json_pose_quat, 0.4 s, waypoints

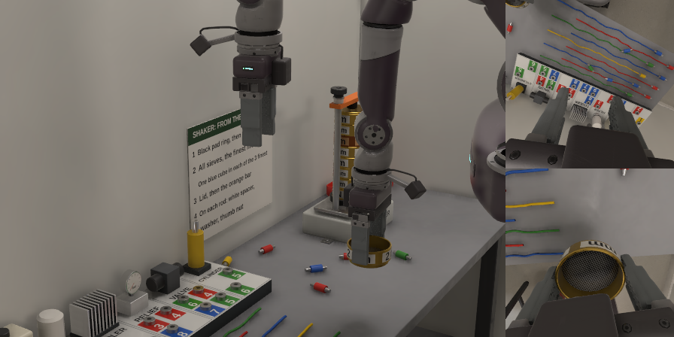R 327 -137 156, 0 0 -100, -16 -99 0, 78. L 464 92 426, 0 -1 -100, 2 100 -1, 54. Base. Camera 105 1264 776, 28 -91 -32, -95 -30 -1
{"right": {"position": [0.327, -0.137, 0.156], "rotation": [0.001, 0.997, -0.081, 0.000], "gripper": 0.078}, "left": {"position": [0.464, 0.092, 0.426], "rotation": [0.002, 0.012, 1.000, -0.005], "gripper": 0.054}, "base": [0.000, 0.000, 0.000]}

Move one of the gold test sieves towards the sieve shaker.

{"right": {"position": [0.327, -0.138, 0.156], "gripper": 0.068}, "left": {"position": [0.463, 0.091, 0.426]}, "base": [0.013, -0.111, -0.059]}
